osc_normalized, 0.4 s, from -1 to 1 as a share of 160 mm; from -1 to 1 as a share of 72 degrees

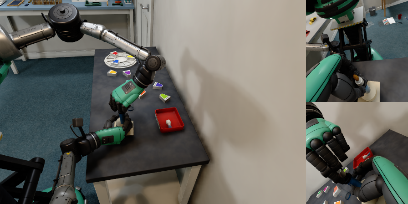R 480 163 879, 33 93 -14, 94 -34 -5, 16, tips 15 30 124, 24 60 126, 5 62 126, -10 43 55, -22 42 51. L 478 168 929, -11 25 -96, 90 43 1, 19, tips 15 -23 124, 15 -68 126, 7 -46 66, -10 -41 59, -22 -39 54. Camera 485 -375 1409, 16 75 -65, 98 -17 4

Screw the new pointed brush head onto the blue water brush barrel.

[0.000, 0.000, 0.000, 0.000, 0.000, 0.000, 0.98, 0.000, 0.000, 0.000, 0.000, 0.000, 0.000, 0.000, 0.000, 0.000, 0.000, 0.000, 0.000, 0.000, 0.000, 0.000, 0.012, 0.007, -0.004, -0.023, 0.000, 0.672, 0.64, 0.000, 0.000, 0.000, 0.000, 0.000, 0.000, -0.006, 0.005, 0.029, 0.001, 0.011, 0.011, 0.006, -0.005, 0.015]
